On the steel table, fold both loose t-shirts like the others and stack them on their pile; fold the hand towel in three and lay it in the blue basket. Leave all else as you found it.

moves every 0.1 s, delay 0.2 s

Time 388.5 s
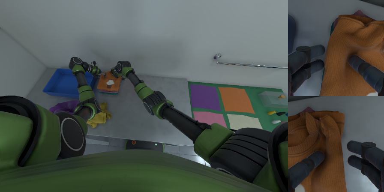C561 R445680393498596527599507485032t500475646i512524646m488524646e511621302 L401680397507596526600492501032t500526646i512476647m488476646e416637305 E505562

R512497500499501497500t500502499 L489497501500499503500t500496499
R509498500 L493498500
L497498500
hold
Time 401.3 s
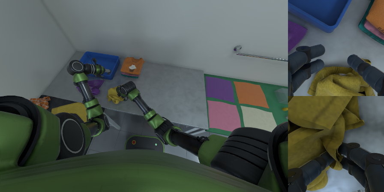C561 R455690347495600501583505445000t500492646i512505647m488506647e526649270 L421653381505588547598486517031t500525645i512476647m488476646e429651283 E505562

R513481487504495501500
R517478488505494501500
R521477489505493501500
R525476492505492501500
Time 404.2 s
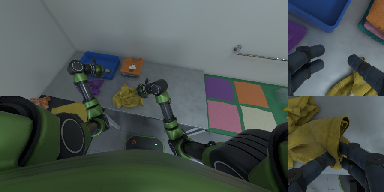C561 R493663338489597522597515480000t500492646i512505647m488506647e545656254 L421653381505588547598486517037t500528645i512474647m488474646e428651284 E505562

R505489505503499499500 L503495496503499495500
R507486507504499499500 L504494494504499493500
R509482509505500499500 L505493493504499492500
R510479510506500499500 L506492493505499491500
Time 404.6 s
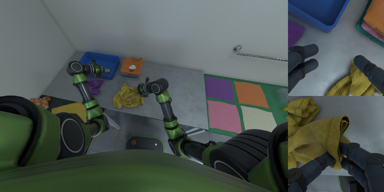C561 R494661340490596524597515481000t500492646i512505647m488506647e545656255 L422653381508587548597482517049t500534645i512468647m488468646e428651282 E505562

R511476512507500498500 L507491492506498489500
R513474513507500498500 L509491491507498487500
R514471515508500498500 L511490489507498486500
R516469516508499498500 L512490488508498485500
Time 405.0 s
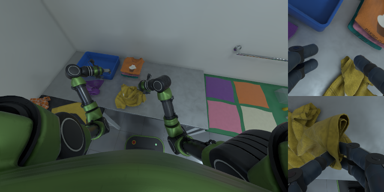C561 R497654344492595532597515482000t500492646i512505647m488506647e543655259 L424650379518582554593468517049t500534645i512467647m488467646e429653277 E505562

R516467516509499498500 L513489487508498484500
R517467516509499497500 L515490487509498484500
R517466516510500497500 L516491487509497484500
R518466517510500497500 L517492487509497484500
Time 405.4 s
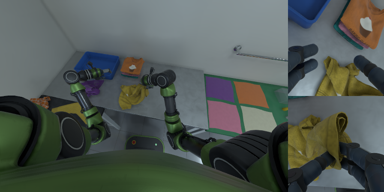C561 R502643350494591540598514484000t500492646i512505647m488506647e543653266 L428646375531573561586451516049t500534645i512467647m488467646e432655269 E505562

R518466516509500498500 L517492486508497484500
R517466516509499498500 L518493486508498484500
R517466516509499498500 L518494486507500484500
R518467516509499497500 L520494486505503485500
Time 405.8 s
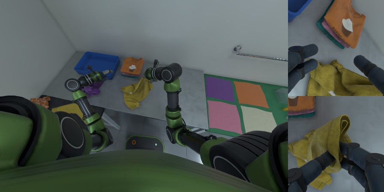C561 R508633355496587549598512486000t500492646i512505647m488506647e542652271 L433644371540561568575436514049t500534645i512467647m488467646e436656262 E505562

R518466515510500497500 L521494486504505485500
R518466515510500498500 L523494486503506485500
R518466515510500498500 L524495485503506486500
R518466515509499498500 L526495484503506486500
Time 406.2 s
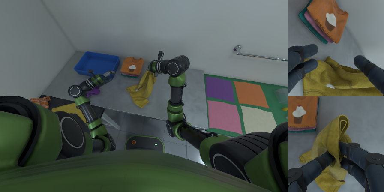C561 R514620362499581559599510488000t500492646i512505647m488506647e542648281 L441641366553547570561421507049t500534645i512467647m488467646e440657254 E505562

R519467514509499497500 L527496484503506486500
R519468514509499497500 L528496484503505486500
R518469513509500498500 L527496485503505486500
R516470512509500498500 L527497485503505487500
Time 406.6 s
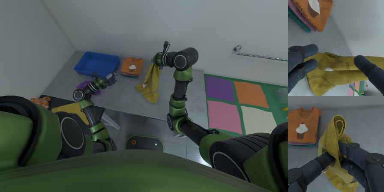C561 R521609368500574568599509490000t500492646i512505647m488506647e544644288 L449639361565535567547412501049t500534645i512467647m488467646e443657248 E505562

R515473510508500498500 L525498487503505488500
R514476509507499498500 L523498487503504490500
R512479508506499498500 L520498489502503491500
R510482507505499499500 L517498490502503492500
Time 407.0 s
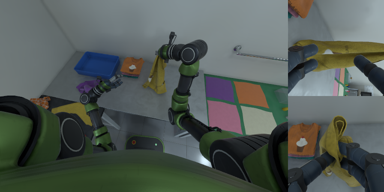C561 R526599372502567574599507491000t500492646i512505647m488506647e546641294 L458638356573523564533406496049t500534645i512467647m488467646e445656242 E505562

R508485505504500499500 L514499492501503494500
R507488504503500499500 L512499493501502495500
R505492502 L508499495
R503495501502500500500 L506499496501501498500
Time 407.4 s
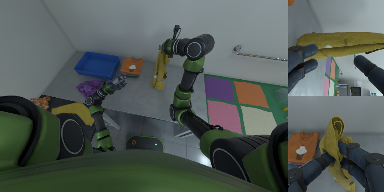C561 R530593375502562578600506492000t500492646i512505647m488506647e547638297 L464638353577515562525403493049t500534645i512467647m488467646e446656238 E505562

hold
R501498499
hold
hold
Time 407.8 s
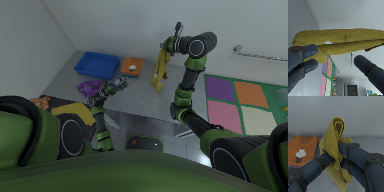C561 R531591376503561579600506492000t500492646i512505647m488506647e548638298 L466638352578513562522403492049t500534645i512467647m488467646e446656237 E505562

hold
hold
R499499498 L500500499
hold
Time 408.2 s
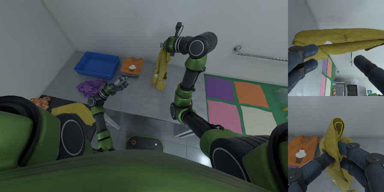C561 R531591376503561579600506492000t500492646i512505647m488506647e548638298 L466638352578513562522403492049t500534645i512467647m488467646e446656237 E505562

hold
hold
hold
L500499499
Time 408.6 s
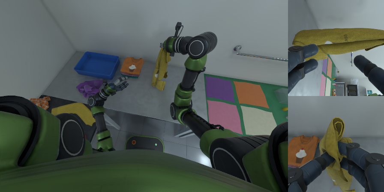C561 R530591375503561579600506492000t500492646i512505647m488506647e548638298 L466638352578513562522403492049t500534645i512467647m488467646e446656237 E505562

hold
hold
hold
hold
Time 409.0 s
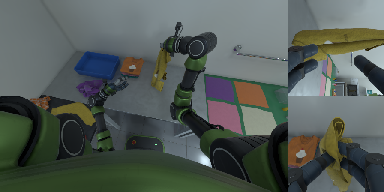C561 R530591375503561579600506492000t500492646i512505647m488506647e548638298 L466638352578513562522403492049t500534645i512467647m488467646e446656237 E505562

hold
hold
hold
hold
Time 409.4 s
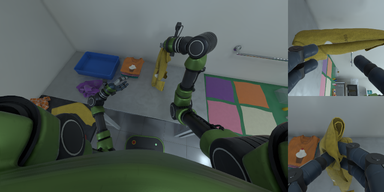C561 R530591375503561579600506492000t500492646i512505647m488506647e548638298 L466638352578513562522403492049t500534645i512467647m488467646e446656237 E505562

hold
hold
hold
hold
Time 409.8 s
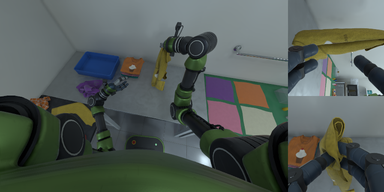C561 R530591375503561579600506492000t500492646i512505647m488506647e548638298 L466638352578513562522403492049t500534645i512467647m488467646e446656237 E505562

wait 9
R500499499500501500500
R501499499500502500500 L501499499
R501499500500503501500 L502498499
R502499500499504501500 L503498499500499500500
R502499500499506502500 L504498498
R502498500500507502500 L505498498
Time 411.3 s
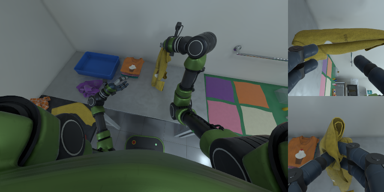C561 R531591376505561579599506489000t500492646i512505647m488506647e547638298 L466637352578513562522403492049t500534645i512467647m488467646e446656237 E505562

R503498501500509502500 L506497498500499500500
R503498501500510502500 L507497498501498500500
R503498502499511503500 L508496498
R503498502499512503500 L509496497501498500500
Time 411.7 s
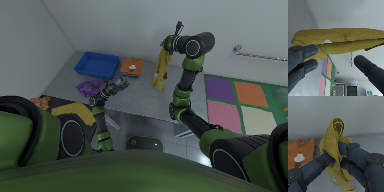C561 R532591376511562578598508480000t500492646i512505647m488506647e545638298 L468637352577513563522403493049t500534645i512467647m488467646e446655235 E505562

R504498502499513503500 L509496497
R504498502500515503500 L510496497500498500500
R504498502500515504500 L510495497501498500500
R503498502499516504500 L510495497501497500500
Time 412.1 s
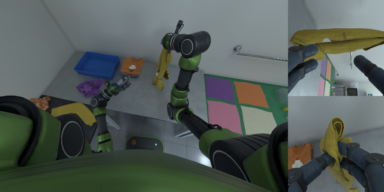C561 R533591378520564574593512465000t500492646i512505647m488506647e543637298 L471636351575513565522403493049t500534645i512467647m488467646e445655233 E505562

R503498502499516504500 L510495498
R503498503499516504500 L511495498500498501500
R503498503499515504500 L511495498500498501500
R503498503499515504500 L511495497501498501500
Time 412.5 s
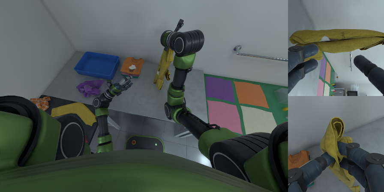C561 R535590379530566569584516448000t500493646i512505647m488506647e539636299 L475634351573512567523403493049t500534645i512467647m488467646e444654230 E505562

R503498502499516503500 L510495497501498500500
R503498502501516503500 L510495497501498500500
R502498502502516503500 L511495497501498500500
R503498502503516503500 L511495497501497500500
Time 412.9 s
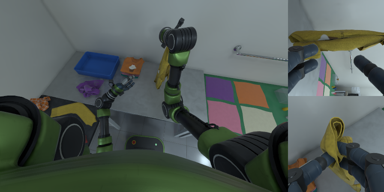C561 R536590380539568562572518433000t500493646i512505647m488506647e535634301 L478633350572512569524403493049t500534645i512467647m488467646e443654228 E505562

R503497502503516503500 L511496497
R503498502503516503500 L511496497500498500500
R502498502503516503500 L511495497500498500500
R502498502502516502500 L511495498501497501500
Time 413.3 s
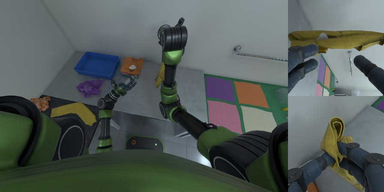C561 R537590381547568556560523423000t500493646i512505647m488506647e532634301 L482632350570512571524403493049t500534645i512467647m488467646e442653226 E505562

R502498502502516502500 L510495498
R502498502503515502500 L510496497501498501500
R502498502503515503500 L510496497500498500500
R502498502503514503500 L510496497500498500500
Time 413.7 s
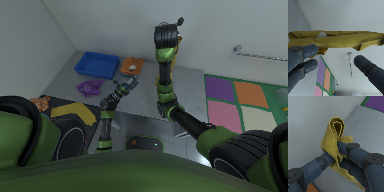C561 R538589382556568547541527413000t500493646i512505647m488506647e528631302 L485630349568512573525403493049t500534645i512467647m488467646e439653225 E505562

R501498501502513502500 L509496498
R501498501502511501500 L508496498501498500500
R501498501502510501500 L507497498
R501499501502509501500 L506497498
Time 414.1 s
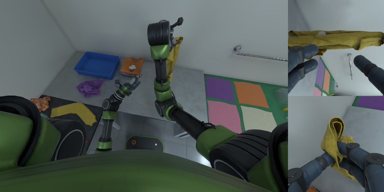C561 R538589383561569540526530408000t500493646i512505647m488506647e526629303 L488629349566512574525403493049t500534645i512467647m488467646e437652224 E505562

R501499500501507501500 L505497498500499500500
R501499500501506501500 L505497498
R501499500501505501500 L504498498
hold
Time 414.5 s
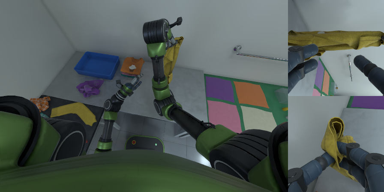C561 R539589383563569535517532407000t500493646i512505647m488506647e524628304 L490628349565512575525403493049t500534645i512467647m488467646e436652224 E505562

R501499499500502501500 L502499499
hold
hold
hold
